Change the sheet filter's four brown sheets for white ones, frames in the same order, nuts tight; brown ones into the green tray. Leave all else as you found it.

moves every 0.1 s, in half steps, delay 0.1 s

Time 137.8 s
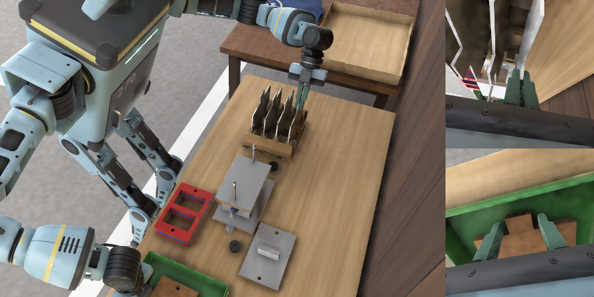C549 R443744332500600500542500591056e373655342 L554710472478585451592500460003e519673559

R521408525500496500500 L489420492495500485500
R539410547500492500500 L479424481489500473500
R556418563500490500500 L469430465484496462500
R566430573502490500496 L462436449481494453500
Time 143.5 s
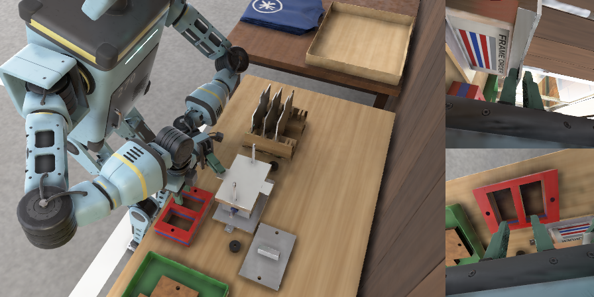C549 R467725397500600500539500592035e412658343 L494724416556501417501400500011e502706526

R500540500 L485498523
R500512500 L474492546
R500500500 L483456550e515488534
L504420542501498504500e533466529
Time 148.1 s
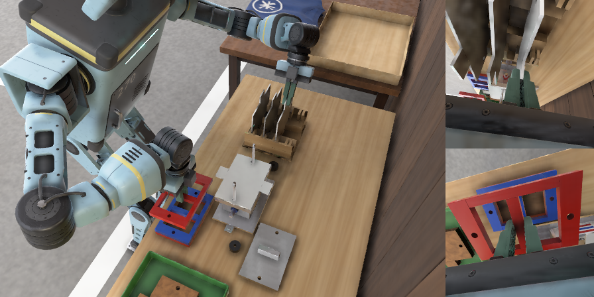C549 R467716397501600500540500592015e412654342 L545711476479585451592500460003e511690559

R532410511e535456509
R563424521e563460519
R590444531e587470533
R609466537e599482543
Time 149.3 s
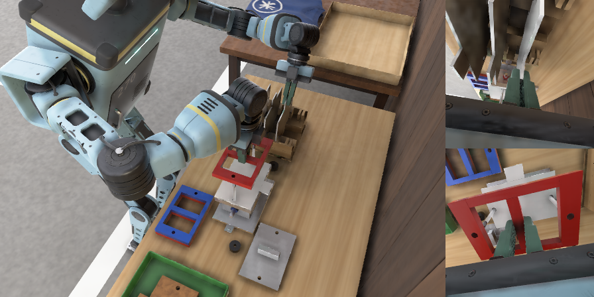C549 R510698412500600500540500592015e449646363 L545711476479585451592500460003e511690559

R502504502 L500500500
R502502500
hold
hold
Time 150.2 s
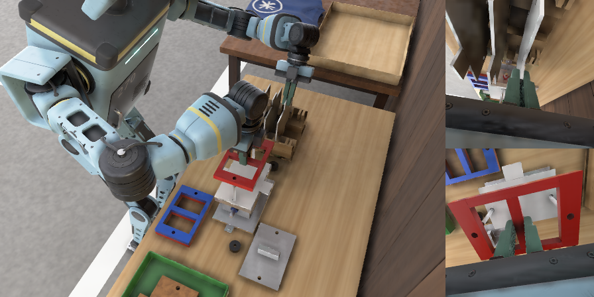C549 R510700412500600500540500592015e450646363 L545711476479585451592500460003e511690559

R500510500
R500510500
R500508500
R500508500
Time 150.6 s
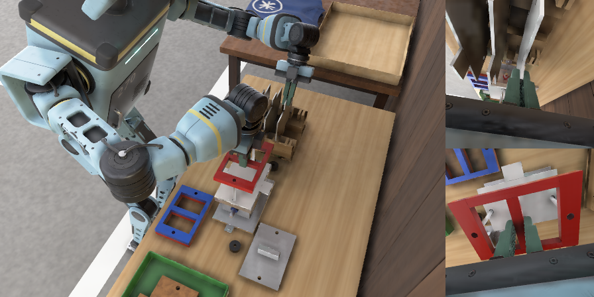C549 R510702412500600500540500592015e450647363 L545711476479585451592500460003e511690559

R500510500
R500510502
R500508500
R500508500
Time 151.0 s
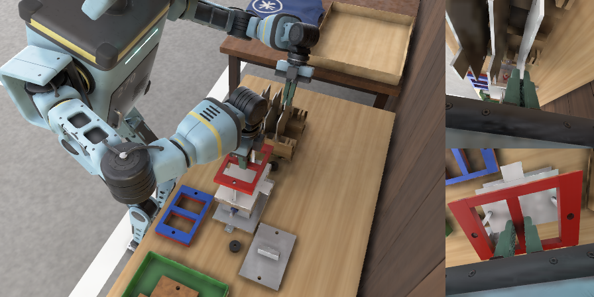C549 R510704412500600500540500592015e450649363 L545711476479585451592500460003e511690559

R500510500
R500510500
R500506500
R500502500
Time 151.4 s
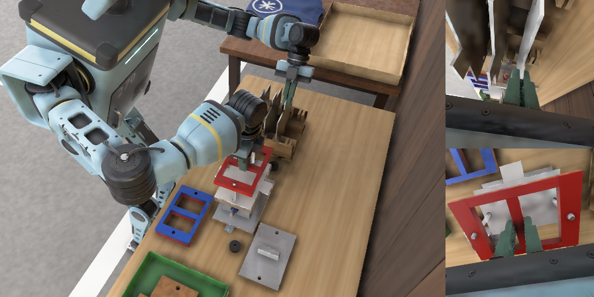C549 R510706412500600500540500592015e450650363 L545711476479585451592500460003e511690559

hold
hold
R500518500
R500536500
R500544500
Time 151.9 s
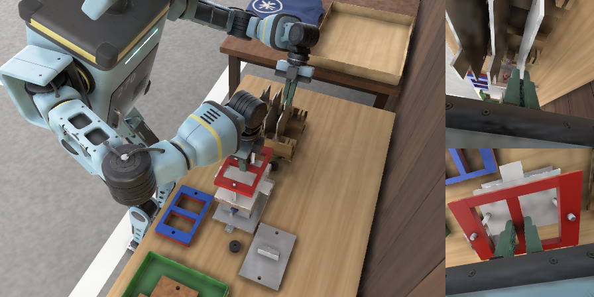C549 R510709412500600500540500592015e450652363 L545711476479585451592500460003e511690559

R500544500
R500542502
R500540500
R500526500
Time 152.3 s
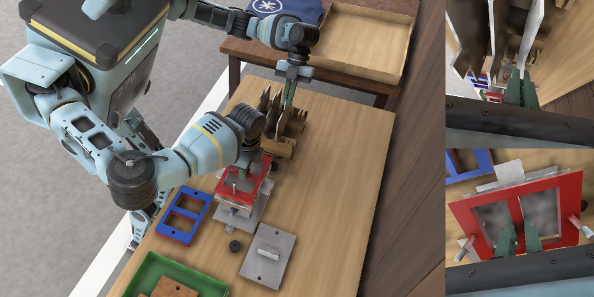C549 R510719412500600500540500592015e450657363 L545711476479585451592500460003e511690559

R500514500500500500521
hold
hold
hold
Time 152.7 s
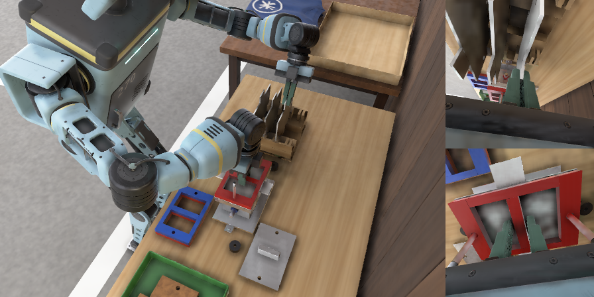C549 R510721412500600500540500592036e450657363 L545711476479585451592500460003e511690559

L500494500
L500468500
R498494500 L498438498498500498500
R498468500 L490424490495500487500
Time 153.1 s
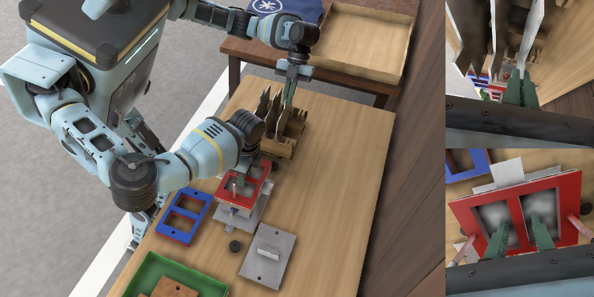C549 R510721412500600500540500592036e450657363 L545706476479585451592500460003e513688559

R500438500 L480424479489498473500
R498412498500498500500 L471428465484496462500
R492398490500494500500 L468434448481494453500
R481398475500488500500 L468438430482490451500
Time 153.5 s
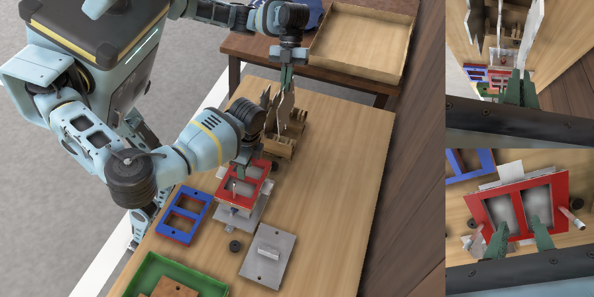C549 R509703411500600500538500593036e449649362 L539688468504581442588470464003e514686560

R471402463500480502500e467448475 L467438415484486452500
R463410451502474502500e457452471 L464444409484484452500
R460420447502472500500 L460454410482486451500
R466440456500476500500 L449478414482492451500
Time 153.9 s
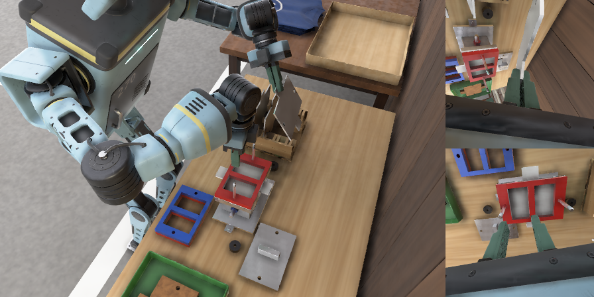C549 R503685402500600500524500597036e439639355 L532677451534568436576440477003e516685547

R476460470500484502500 L435504419482498449500
R485474483500490502500 L425526427482504449500
R492484488500494500500 L418544434482508449500
R495492493 L416554435482512449500
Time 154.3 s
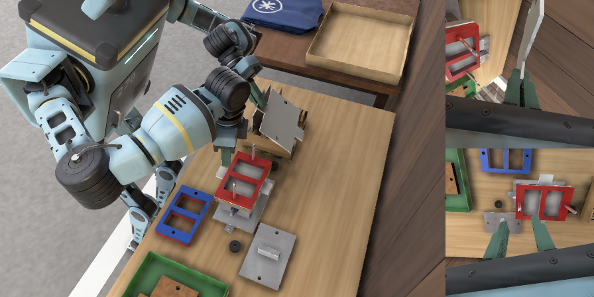C549 R498677396500600500512500599036e435637353 L517680434555542428548414487003e510696536

R497496495500498500500 L416558435482512449500
L419560438482512449500
L426556442484512452500
L453546461491508467500
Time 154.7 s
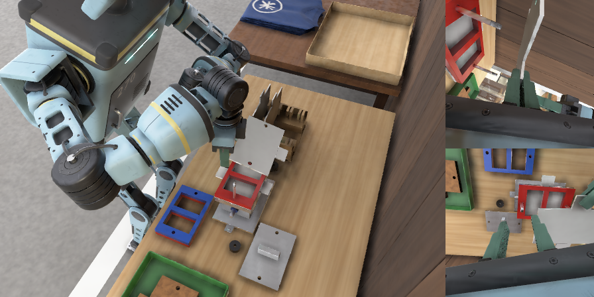C549 R497676396500600500511500599036e435637352 L499693420558510419512401496003e498710530

L481534484497504485500
L496522497499502496500
L500514500
L500508500
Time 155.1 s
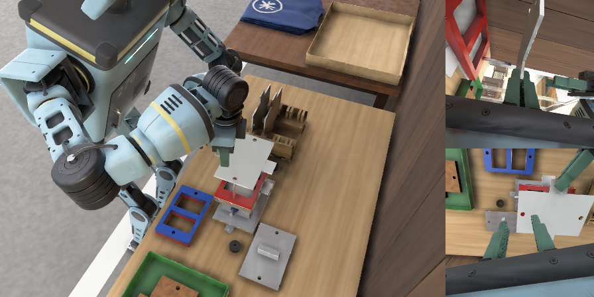C549 R498676396500600500511500599036e435637353 L494700416556501417501400499003e495712531

R500498500 L500504498500500498500
hold
hold
hold
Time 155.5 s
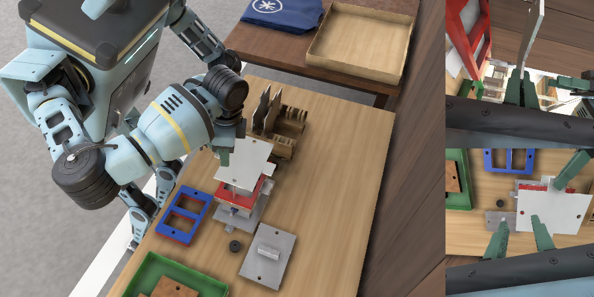C549 R498676396500600500511500599036e435637353 L494701416556501417500400499003e495713531

L500500500
L498504500498498500500
L498508500
L498510500
L500510500
